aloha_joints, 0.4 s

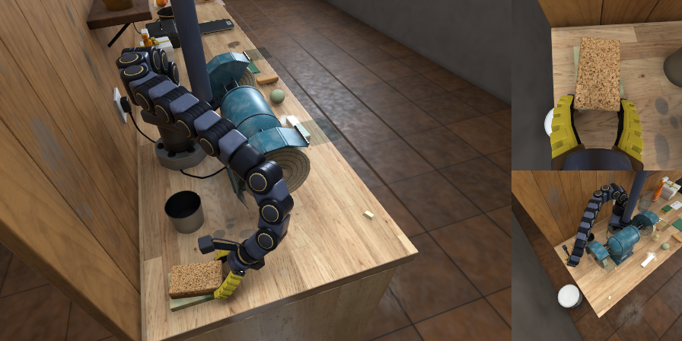R joints -28 31 -25 5 -29 33 140, 317 358 38, 34 -55 -76, -85 -53 1, 58. Camera 526 600 630, -61 -38 -70, -47 88 -7
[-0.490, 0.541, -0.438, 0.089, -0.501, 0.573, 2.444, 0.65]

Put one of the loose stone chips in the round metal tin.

[-0.490, 0.541, -0.438, 0.089, -0.500, 0.573, 2.443, 0.90]
